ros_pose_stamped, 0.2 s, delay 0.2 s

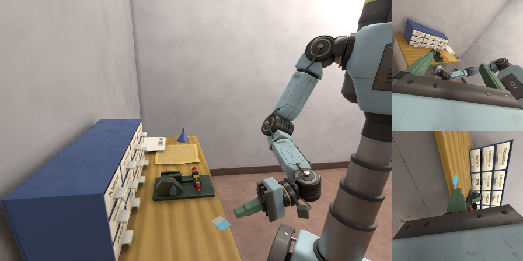R 523 -293 840, 72 -62 -31, 26 -17 95, 0. L 493 111 1247, -5 -100 -7, -92 2 39, 110. Camera 929 -132 1226, -75 -58 -33, -61 79 1
right_pose: {position: {x: 0.5231, y: -0.2926, z: 0.8403}, orientation: {x: 0.728, y: 0.353, z: 0.234, w: 0.539}}
right_gripper: {position: 0.0000}
left_pose: {position: {x: 0.4935, y: 0.1112, z: 1.2473}, orientation: {x: 0.601, y: -0.417, z: 0.362, w: 0.578}}
left_gripper: {position: 0.1100}

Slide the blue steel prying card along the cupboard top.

right_pose: {position: {x: 0.5509, y: -0.3116, z: 0.8504}, orientation: {x: 0.789, y: 0.451, z: 0.189, w: 0.372}}
left_pose: {position: {x: 0.4937, y: 0.1114, z: 1.2472}, orientation: {x: 0.601, y: -0.417, z: 0.362, w: 0.578}}
